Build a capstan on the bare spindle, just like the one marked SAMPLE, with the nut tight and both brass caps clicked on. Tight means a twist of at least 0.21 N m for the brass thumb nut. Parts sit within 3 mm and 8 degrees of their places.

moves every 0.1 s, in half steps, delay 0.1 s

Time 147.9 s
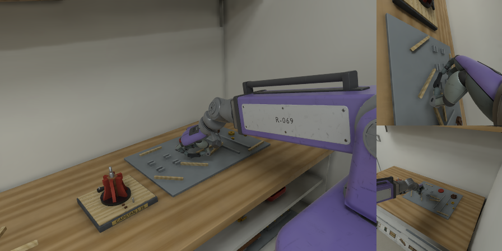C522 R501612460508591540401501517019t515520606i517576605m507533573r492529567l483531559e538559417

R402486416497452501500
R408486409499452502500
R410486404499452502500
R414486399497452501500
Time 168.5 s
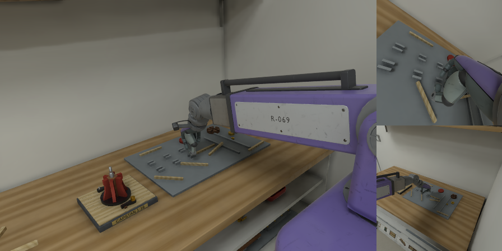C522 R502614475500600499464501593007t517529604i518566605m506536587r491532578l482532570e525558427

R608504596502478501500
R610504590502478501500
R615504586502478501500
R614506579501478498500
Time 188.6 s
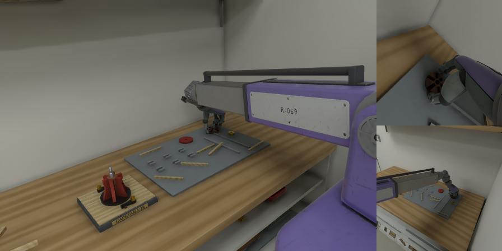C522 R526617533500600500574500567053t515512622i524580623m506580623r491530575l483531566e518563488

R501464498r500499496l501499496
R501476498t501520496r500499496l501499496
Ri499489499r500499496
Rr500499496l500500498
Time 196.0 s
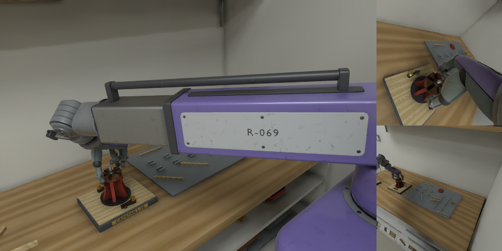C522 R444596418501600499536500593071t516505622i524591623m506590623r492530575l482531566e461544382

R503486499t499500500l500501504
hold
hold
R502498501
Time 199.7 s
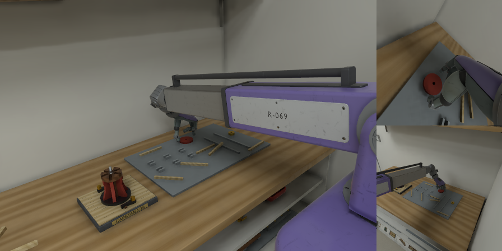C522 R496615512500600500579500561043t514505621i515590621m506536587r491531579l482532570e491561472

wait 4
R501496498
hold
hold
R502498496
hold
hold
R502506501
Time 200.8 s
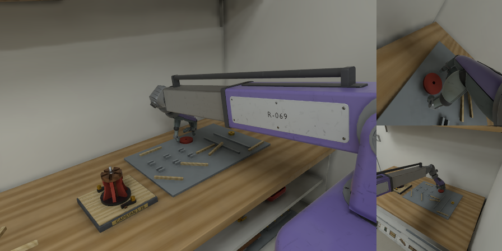C522 R496615512500600500579500562043t514505621i515590621m506536587r491531579l482532570e490561471

R500514500t501500499i500499497
R500518500t501504493i500495493
R501516498t500504493
R503514499t500503497i500498498
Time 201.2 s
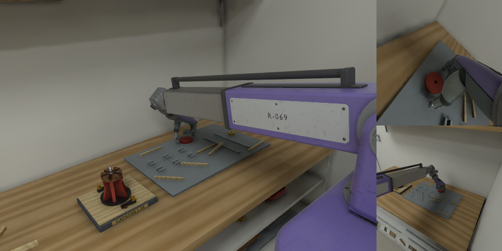C522 R496618512500600500579500561040t515507619i515587619m506536587r491531579l482532570e490564472

R503512499t500505500i500495499m500499498r500500497l501500499
R502508501t500500499i500500499m500500499r500500499l500500501
R502510501t502500498i500501498m500501500
Rt501502495i500500496m500501501
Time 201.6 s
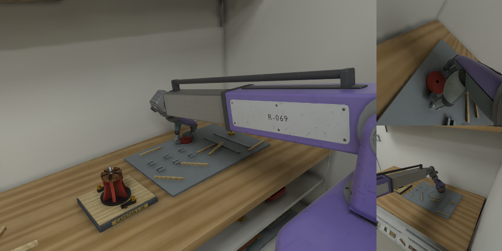C522 R495620512500600500579500561034t515511614i515583615m506536586r491531578l482532570e490565472

Rt501505494i500497493
Rt501506495i501496493
Rt500501501i500498501l501501500
Rt499502502i500494503m500499497r500499497l501500498
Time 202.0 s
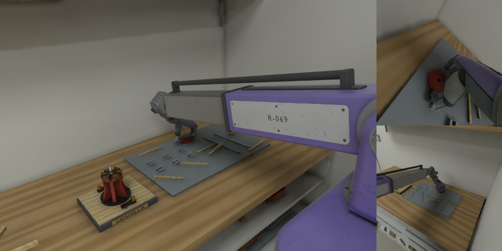C522 R496621513500600500579500562031t516514608i515584608m506537587r491531578l482532571e490567472

Rt499503502i500492503m500498496r500499496l502499496
R502494496t500505501m500498496r500499496
R502482496t500506499i501493499m500498496r500499496l502500496
R501472498i501493498m500498496r500499496l502499496
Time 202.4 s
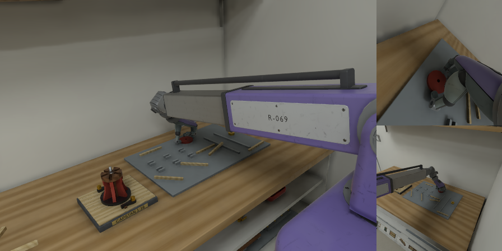C522 R496621513500600500579500562031t515513610i515583612m506535584r491531576l482531568e490566472

R503464499m500499496r500499496l501499496
R503472499m501499496r500499496l501499496
R503484499m501499496r500499496
Rm500499496r500499496l501500497
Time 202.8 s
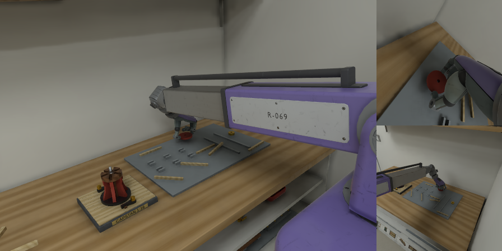C522 R496615512500600500579500562030t515513610i515582611m506533578r492529571l483530562e490561471

Rm500499496r500499496
Rm500499496r500500496
R500496496500498500500m500500496r500500496l500501499
R491490485500496500500
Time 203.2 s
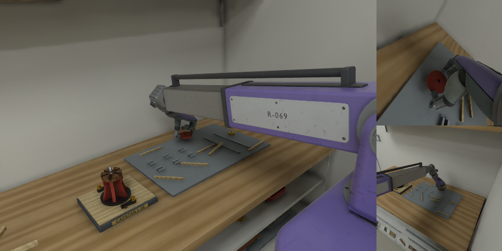C522 R496615512500600500579500562029t515513610i515582611m507532573r492528567l484530558e490561472

R477484468500494500500
R458474439500490500500
R441468413502486501500
R431464396501482503500
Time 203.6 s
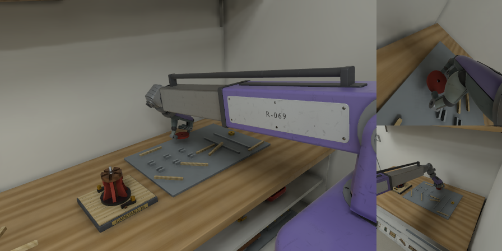C522 R491612506500600500576500565029t515513610i515582611m507532571r492528565l483531557e487559465

R427464390499482502500
R430464389497482501500
R433464388497482501500
R435464387499480502500
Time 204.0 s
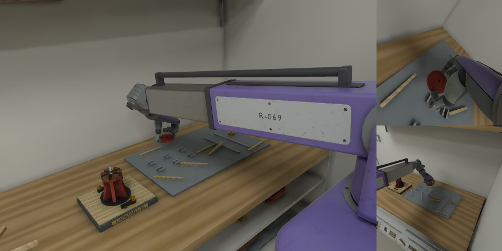C522 R477606485499600501568500573029t515513610i515582611m507532570r492528565l483531557e478553444

R438464386499480502500
R442462383499480502500
R442462381497482501500
R444462382497482501500
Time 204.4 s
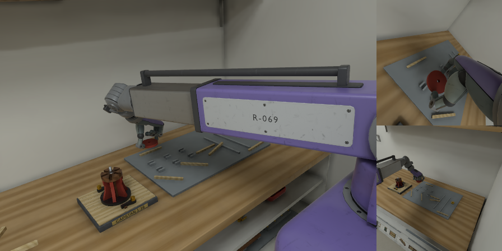C522 R464599463499600501557500582029t515513610i515582611m507532570r492528565l483531557e472547422

R445464380497480501500
R450464380499480502500
R453468382499480502500
R460480391497482501500
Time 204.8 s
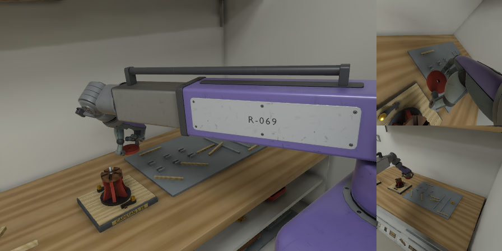C522 R453592439498600500546501589029t515513610i515582611m507532570r492528565l483531557e466541400

R466492405497484501500
R477504435497490501500
R486510458497494501500
R495508482
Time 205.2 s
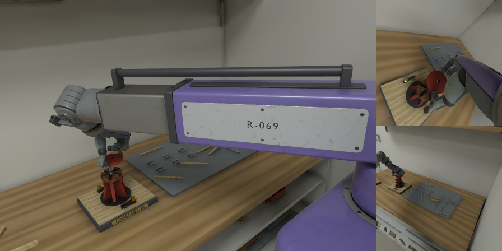C522 R446590420498600500536501593029t515513610i515582611m507532570r492528565l483531557e463539383

hold
hold
hold
hold
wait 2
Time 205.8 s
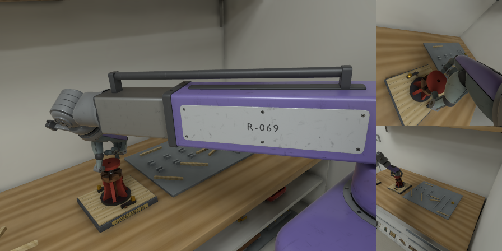C522 R445591418498600498535502594029t515513610i515582611m507532570r492528565l483531557e463540382

hold
hold
R504498502
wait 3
R502502501502498501500
R501504503
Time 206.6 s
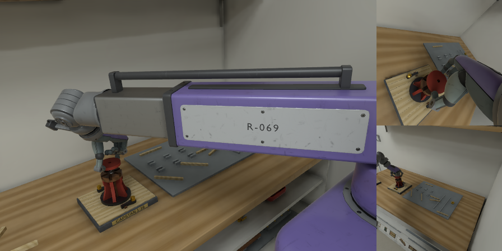C522 R445591418498600499535502594029t515513610i515582611m507532570r492528565l483531557e463540382

R501506503
R502504501
R502508501
R503510499
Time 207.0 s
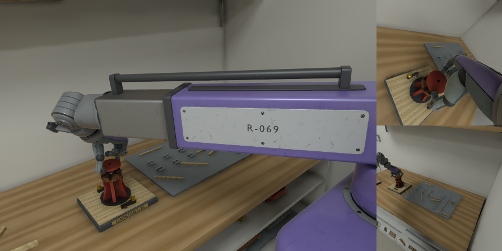C522 R445592418498600499535502594029t515513610i515582611m507532570r492528565l483531557e463541382

hold
R502504501
hold
hold
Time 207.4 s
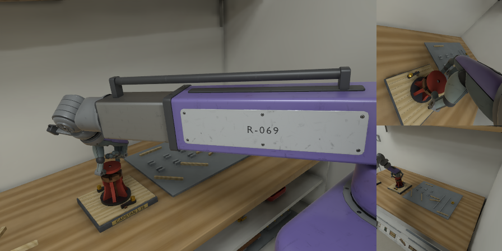C522 R445594418498600499535502594029t515513610i515581611m507532570r492528565l483531557e463542382

hold
R502508501
R502516501t501505499i500496500l500501500
R502516501t500502500i500499500r500500499l500501500
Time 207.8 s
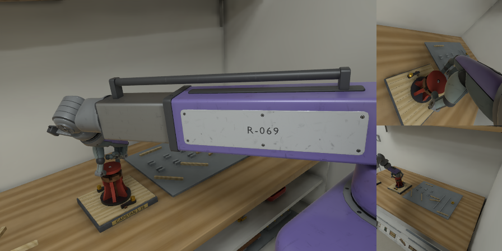C522 R444595418498600499535502594029t515513610i515581611m507532570r492528565l483531557e463543382

Rt500500501i500500501r500500501l500499500
Rt500499502i500501501r500500501l500499500
Rt500499502i500501502
Rt500499503i500501503r500500499
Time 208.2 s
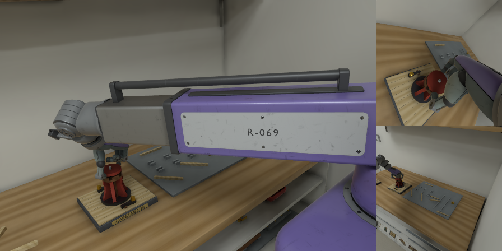C522 R444597418498600499535502594032t515511611i515583612m507532570r492528566l483530557e463545382

Rt500497506i500503505
Rt500496508i500503508m500501505r500500503l500500503
Rt501497506m500502510r500501506l500501508
Ri500504504m500502511l500500506
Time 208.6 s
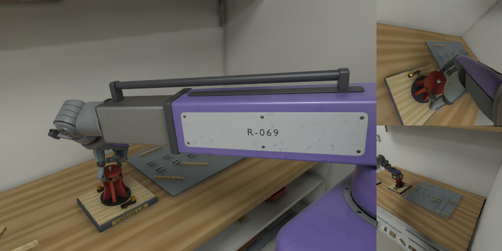C522 R444597418498600499535502594038t515507619i515587619m507533573r492528567l483530558e463545382

R503494499t500499501i500503501m499503510l499502506
R503488499r499501503l500501506
R503482499m500502504r499501503l500501506
R502478501r500501503
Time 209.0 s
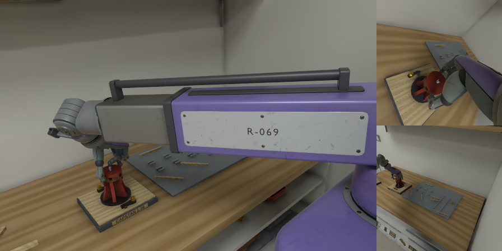C522 R445596418498600499535502594042t515506621i515590621m506536584r492529573l482532565e463544382

R502482501r500501503
R504490502m500500501l500501502
R504496500l500501502
hold
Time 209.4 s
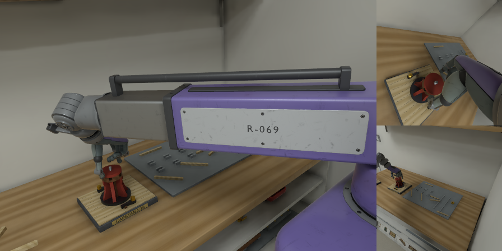C522 R445593418498600499535502594043t515505621i515590621m507536587r492531577l482532570e463541382

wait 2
Rt500498501i501503500m499502504
Rt500494502i504507500m498513520
Rt500489502i506511499m499536533
Rt500488500i506510497m500556529
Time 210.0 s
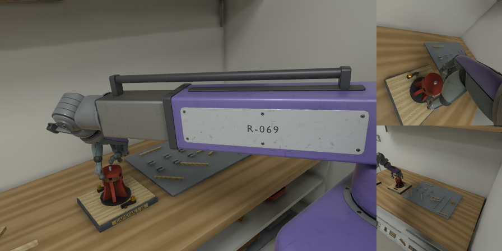C522 R445593418498600499535502594053t515501622i517595621m505544601r492531578l482532570e463541382

Rt500491499i505507498m501548515
Rm502531503
Rt500498500m501517500
hold
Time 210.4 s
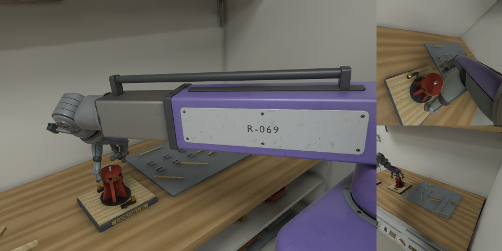C522 R445593418498600499535502594093t515490622i523604619m506599623r492531578l482532570e463541382

R502496501t500504500i500499500m500498499
R505482509500498500500t500507500i500495501m500491499
R511470523500494500500t500510500i500493502m500489500
R524470557500482500500t500510500i500491503m500490500
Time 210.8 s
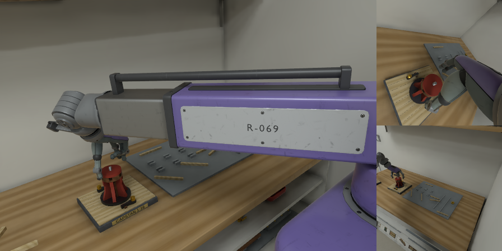C522 R445591419498600499534502594089t515495622i523600620m506597623r492531578l482532570e463541382

R540480591500470500500t500511500i500491502m500490500
R551496614500464500500t500511500i500490502m500489500
R558510617502462501500t500510500i500492501m500489500
R561520616502462501500t500508500i500491500m500494500
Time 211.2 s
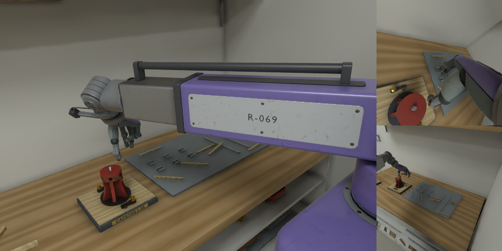C522 R452589437498600498515502599063t515509622i523589623m506584623r492531578l482532570e473537395

R566522616502460501500t500506500i500491500m500495500
R571522614502460501500t500505500i500495500m500496500
R576522612502460501500t500505500i500495500
R580522607504460500500t500498500l501500500
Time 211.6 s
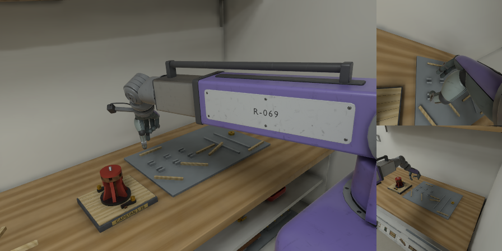C522 R465593459499600498487502599046t515517622i523579623m506577623r492531578l482532570e489541414

R583522602504462502500t500503499i500494500m500495499r500499496l501499497
R588522600502462501500t500498500i500499500m501500500r499500500l500500501
R592522597502460501500t500502500m500501500r500500501
R597522595503460499500t500503500i500499500m499500500r500501501l501501501
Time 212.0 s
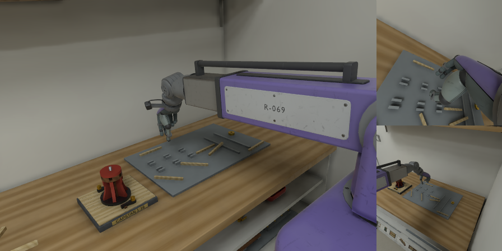C522 R481598480500600498461502592042t515518622i523575623m507575623r491531577l482532569e508545433

R600520590502462501500t500502500i501500500m500501500l501501501
R602520584502462501500
R606522580502460501500t500499500i500501500l500500501
R609522574503460499500
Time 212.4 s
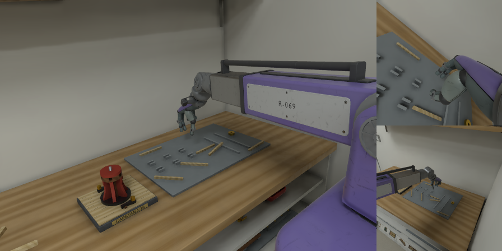C522 R500602498500600499438501578041t515520622i524575623m506576623r491532578l482533570e528549453

R613522570503460499500
R615522566502462501500
R617522561502462501500
R615522555500462500500
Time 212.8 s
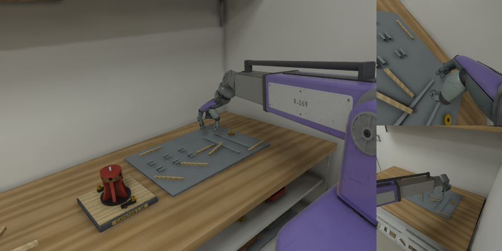C522 R523607512500600500419500559042t515519622i524576623m507576623r491532578l481532571e550554471

R611520546501464498500
R588516534501474498500
R559510520500482500500
R529504509
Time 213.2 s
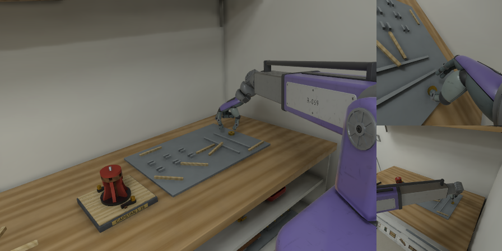C522 R541611520500600501409499541042t515519622i524576623m507576623r491532578l481532571e570557486

R512500503
hold
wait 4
R499496497
hold
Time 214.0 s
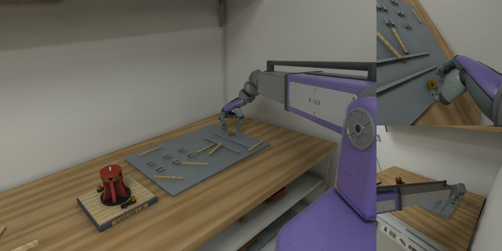C522 R545612521500600500407500538042t515519622i524576623m507576623r491532578l481532571e573558489

R499498497
hold
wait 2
R502510496
R504522495500498500500
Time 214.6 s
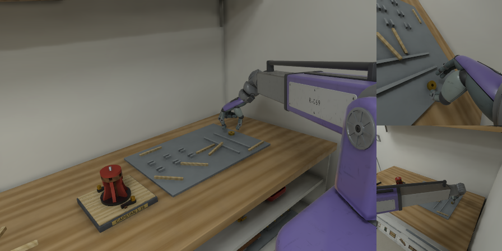C522 R544612521500600500407500538042t515519622i524576623m507576623r491532578l481532571e573558489

R503530497
R501528498
R501518498
hold
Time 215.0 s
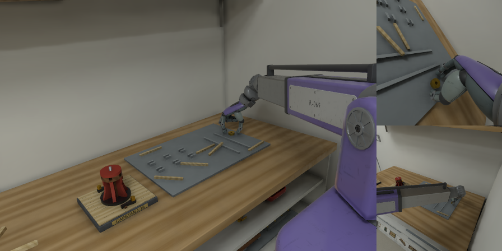C522 R545616521500600500407500537042t515519622i524576623m507576623r491532578l481532571e574563489

hold
Rt500503500i500497500m500497500
Rt500505500i500496500m500496500
Ri500496500m500496500
Rt500504500i500496500m500496500
